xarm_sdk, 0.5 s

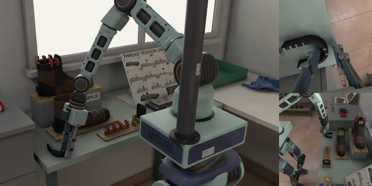R 418 287 31, 0 29 -96, -100 0 0, 34. Base. Camera -682 748 757, 74 -55 -38, -58 -81 3
arm.set_servo_cartesian([417.7, 287.5, 30.9, -180.0, 16.7, -90.1])
arm.set_gripper_position(209)
base.move(0.0, 0.0, 0.0)

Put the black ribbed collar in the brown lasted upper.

arm.set_servo_cartesian([417.7, 287.3, 31.5, -180.0, 16.7, -90.1])
arm.set_gripper_position(0)
base.move(-0.2, -0.2, 0.0)
